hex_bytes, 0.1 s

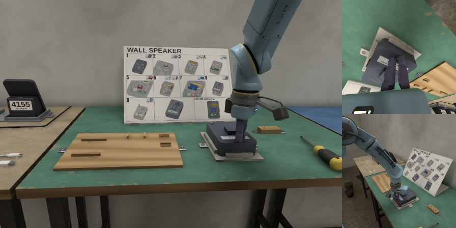R 184 229 527, 1 100 0, -62 0 -79, 7. Base. Camera 1091, 1 31 95, 100 -3 0

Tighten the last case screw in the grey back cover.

7F47FE8007FD801ACAEDD800800800
